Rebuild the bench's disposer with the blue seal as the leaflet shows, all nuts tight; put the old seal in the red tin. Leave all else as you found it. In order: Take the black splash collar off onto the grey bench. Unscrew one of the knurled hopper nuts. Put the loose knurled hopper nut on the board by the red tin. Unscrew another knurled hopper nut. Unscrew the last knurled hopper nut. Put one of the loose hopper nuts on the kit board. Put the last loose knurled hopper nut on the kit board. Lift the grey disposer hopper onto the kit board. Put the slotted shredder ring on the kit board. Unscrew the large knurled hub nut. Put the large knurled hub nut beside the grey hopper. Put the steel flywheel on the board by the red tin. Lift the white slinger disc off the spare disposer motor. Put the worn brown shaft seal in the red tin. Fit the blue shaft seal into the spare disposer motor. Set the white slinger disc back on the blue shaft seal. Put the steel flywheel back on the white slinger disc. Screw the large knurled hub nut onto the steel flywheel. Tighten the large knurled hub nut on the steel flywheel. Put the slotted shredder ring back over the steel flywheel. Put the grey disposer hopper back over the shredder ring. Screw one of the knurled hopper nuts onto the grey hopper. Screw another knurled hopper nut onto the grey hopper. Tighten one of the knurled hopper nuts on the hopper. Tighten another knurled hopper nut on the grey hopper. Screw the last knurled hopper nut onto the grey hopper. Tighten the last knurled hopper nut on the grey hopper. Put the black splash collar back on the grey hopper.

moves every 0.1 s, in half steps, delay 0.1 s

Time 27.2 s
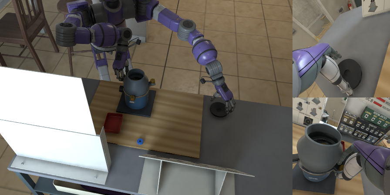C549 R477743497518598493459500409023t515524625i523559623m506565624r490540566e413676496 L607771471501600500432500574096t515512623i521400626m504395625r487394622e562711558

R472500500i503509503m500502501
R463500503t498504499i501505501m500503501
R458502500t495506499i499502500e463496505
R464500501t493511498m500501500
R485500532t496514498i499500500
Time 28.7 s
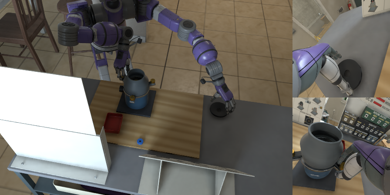C549 R478743498517598493459500409022t515526625i522558623m507568626r490540566e415675496 L607771471501600500432500574096t515512623i521400626m504395625r487394622e562711558

R480500485i502509502m500498499
R473500502i502509501m500502500
R463500505t498505499
R458500498t494507498i500501500
R462500498t493511497
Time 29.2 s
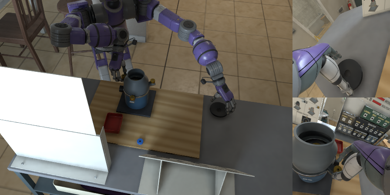C549 R471743498518598493460501408036t517517626i525569625m507567625r490540566e407676496 L607771471501600500432500574096t515512623i521400626m504395625r487394622e562711558

R485500532t496513497i499499500e508490503
R508500566t499505499e552484504
R528498545t501499501
R536500501t502497501
R539502482
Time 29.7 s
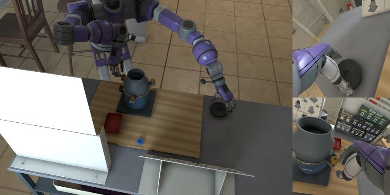C549 R472743505517598492459500409026t514527624i522570625m507568625r490540566e414674496 L607771471501600500432500574096t515512623i521400626m504395625r487394622e562712558

R547500483
R546500491i501492499
R535500493i500491499
R508500473i500493499m500491498
R487500452i501499500m500488497
